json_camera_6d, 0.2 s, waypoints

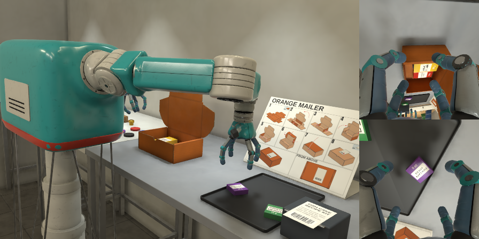R 191 127 1018, -3 97 22, -33 -22 92, 103, tips 0 -58 123, 58 0 123, 0 58 123, -58 0 123. L -202 -47 1496, 29 95 5, 4 -7 100, 56, tips 0 35 123, 35 0 123, 0 -35 123, -35 0 123. Base. Camera 448, 4 -98 -21
{"right": {"position": [0.191, 0.127, 1.018], "rotation": [-0.944, 0.041, -0.328, -0.329, -0.220, 0.918], "gripper": 0.103, "thumb": [0.000, -0.058, 0.123], "index": [0.058, 0.000, 0.123], "middle": [0.000, 0.058, 0.123], "ring": [-0.058, 0.000, 0.123]}, "left": {"position": [-0.202, -0.047, 1.496], "rotation": [-0.955, 0.291, 0.059, 0.041, -0.069, 0.997], "gripper": 0.056, "thumb": [0.000, 0.035, 0.123], "index": [0.035, 0.000, 0.123], "middle": [0.000, -0.035, 0.123], "ring": [-0.035, 0.000, 0.123]}, "base": [0.000, 0.000, 0.000]}

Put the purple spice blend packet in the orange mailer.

{"right": {"position": [0.191, 0.134, 1.020], "rotation": [-0.944, 0.041, -0.327, -0.328, -0.220, 0.919], "gripper": 0.098, "thumb": [0.000, -0.055, 0.123], "index": [0.053, 0.000, 0.123], "middle": [0.000, 0.054, 0.123], "ring": [-0.054, 0.000, 0.123]}, "left": {"position": [-0.202, -0.047, 1.496], "rotation": [-0.955, 0.291, 0.059, 0.041, -0.069, 0.997], "gripper": 0.057, "thumb": [0.000, 0.035, 0.123], "index": [0.036, 0.000, 0.123], "middle": [0.000, -0.035, 0.123], "ring": [-0.035, 0.000, 0.123]}, "base": [0.000, 0.000, 0.000]}
